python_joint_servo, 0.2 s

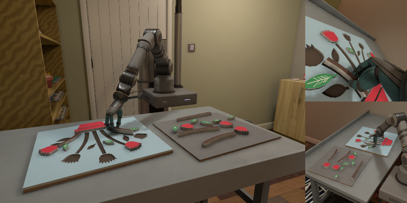R joints 38 43 -6 92 -22 10 33, 462 -383 35, 0 0 -100, 59 -81 0, 11, tips 13 27 104, 18 50 106, 3 51 105. Torso joints 522. Base. Camera 1215 -472 329, -92 31 -24, 33 95 -2
arm.servo_j([0.671, 0.742, -0.097, 1.599, -0.384, 0.182, 0.578])
arm.gripper.move(0.011)
arm.move_thumb(0.013, 0.027, 0.104)
arm.move_index(0.018, 0.050, 0.106)
arm.move_middle(0.003, 0.051, 0.105)
torso.move(0.522)
base.move(0.000, 0.000, 0.000)

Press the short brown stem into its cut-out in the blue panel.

arm.servo_j([0.665, 0.757, -0.105, 1.597, -0.384, 0.170, 0.583])
arm.gripper.move(0.008)
arm.move_thumb(0.013, 0.029, 0.103)
arm.move_index(0.018, 0.049, 0.105)
